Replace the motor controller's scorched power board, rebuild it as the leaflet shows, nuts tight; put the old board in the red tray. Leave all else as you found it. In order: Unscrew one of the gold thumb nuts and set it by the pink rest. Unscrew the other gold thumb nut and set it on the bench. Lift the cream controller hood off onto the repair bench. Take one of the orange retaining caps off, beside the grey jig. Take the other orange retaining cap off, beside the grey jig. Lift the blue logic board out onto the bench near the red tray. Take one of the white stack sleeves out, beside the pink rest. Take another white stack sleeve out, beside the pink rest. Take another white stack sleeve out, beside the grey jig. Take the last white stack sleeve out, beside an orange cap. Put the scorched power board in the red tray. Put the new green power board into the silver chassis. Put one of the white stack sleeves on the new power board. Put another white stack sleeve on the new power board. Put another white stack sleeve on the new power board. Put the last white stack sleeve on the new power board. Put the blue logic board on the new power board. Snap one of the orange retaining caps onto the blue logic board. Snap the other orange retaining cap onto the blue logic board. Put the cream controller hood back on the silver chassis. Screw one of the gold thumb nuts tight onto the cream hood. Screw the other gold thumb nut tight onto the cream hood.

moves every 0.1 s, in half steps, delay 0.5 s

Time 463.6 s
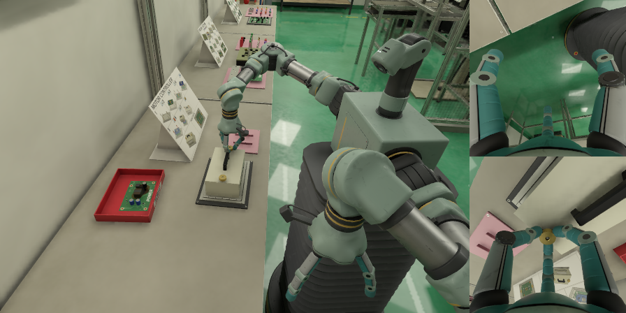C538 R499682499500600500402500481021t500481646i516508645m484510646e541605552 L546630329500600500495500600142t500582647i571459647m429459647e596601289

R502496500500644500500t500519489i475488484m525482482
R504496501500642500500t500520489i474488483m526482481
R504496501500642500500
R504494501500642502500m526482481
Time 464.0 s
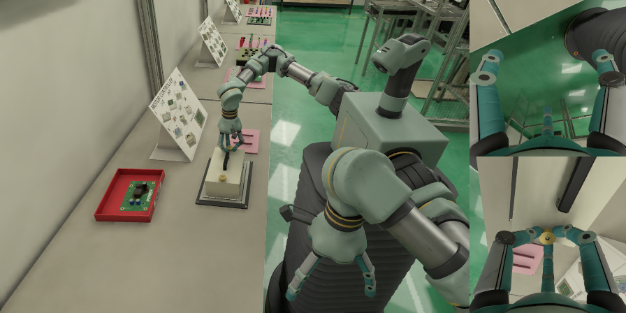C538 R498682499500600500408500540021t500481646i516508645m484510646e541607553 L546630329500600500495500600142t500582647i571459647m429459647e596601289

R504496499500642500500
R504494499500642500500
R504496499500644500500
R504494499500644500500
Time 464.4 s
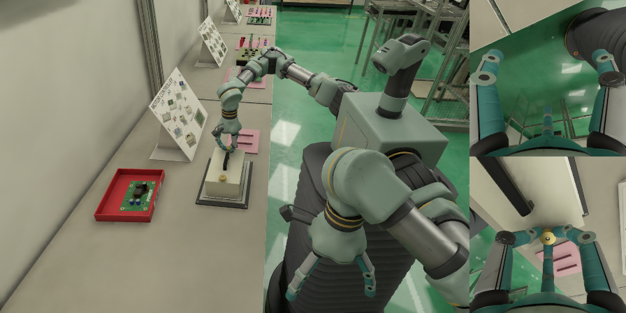C538 R498682499500600500468500595020t500482645i515509645m484510646e541610553 L545630329500600500495500600142t500582647i571459647m429459647e596601289

R504494499500642500500
R504494499500642500500
R504494499500642500500
R504494497500644500500
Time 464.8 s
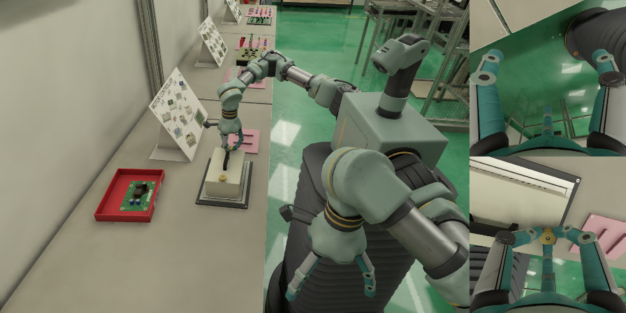C538 R498682499500600500548500588020t500482645i515509645m484509646e542613554 L545630329500600500495500600142t500582647i571459647m429459647e596601289

R502494498500626500500
R502494498500596500500e495510497
R502494500500570500500
R502494500500554500500
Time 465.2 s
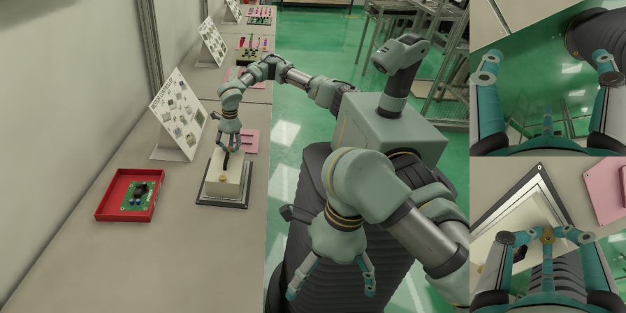C538 R499682499500600500597500523020t500482645i515509645m484509646e542617555 L545630329500600500495500600142t500582647i571459647m429459647e596601289

R502494500500550500500
R502494498500548500500
R502494498500548500500i473491483m524479481
R502494500500548502500
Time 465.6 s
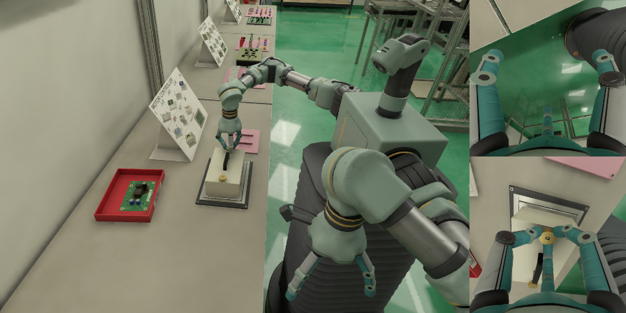C538 R499682499500600500590500456020t500482645i516508645m485510646e542620555 L546630329500600500495500600142t500582647i571459647m429459647e596601289

R502494500500542502500i471493483m522477481
R502494500500532500500
R502494500500524500500
R502496500500518500500i470494483m521477482
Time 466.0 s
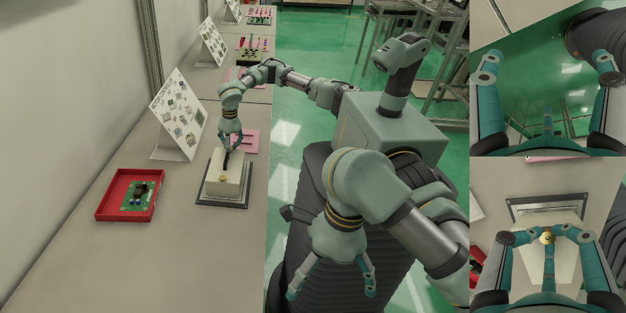C538 R499682499500600499573499432020t500482645i517505645m487512646e542621555 L546630329500600500495500600142t500582647i571459647m429459647e596600289

R502496500500516500500
R502494500500516500500
R502494500500516500500i470495482m521476481
R502498500500498500500
